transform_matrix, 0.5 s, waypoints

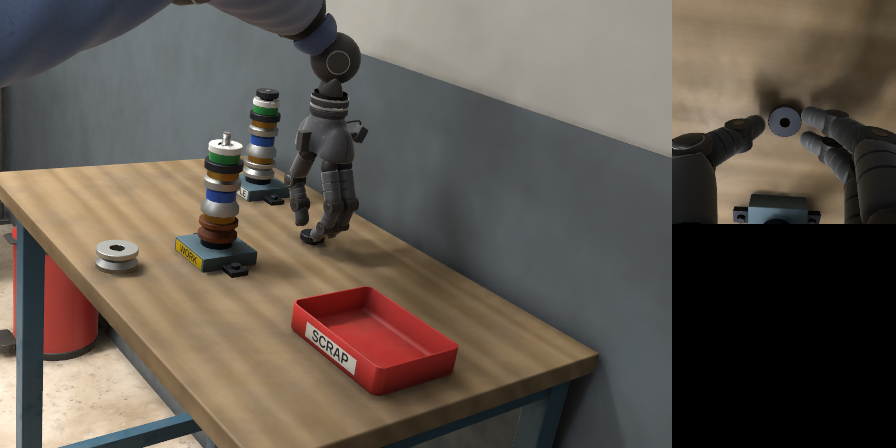R 919 192 37, 1 0 -100, 17 -99 0, 39, tips 0 -32 177, 15 28 177, -15 30 178. Camera 303 -885 497, 49 80 -35, 87 -47 14
matrix: 0.986 0.168 0.007 0.919 0.169 -0.986 -0.003 0.192 0.007 0.004 -1.000 0.037; gripper: 0.039; thumb: 0.000 -0.032 0.177; index: 0.015 0.028 0.177; middle: -0.015 0.030 0.178

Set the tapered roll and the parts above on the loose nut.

matrix: 0.986 0.169 0.006 0.792 0.169 -0.986 -0.003 0.172 0.005 0.004 -1.000 0.099; gripper: 0.072; thumb: 0.000 -0.048 0.177; index: 0.015 0.046 0.178; middle: -0.015 0.046 0.178
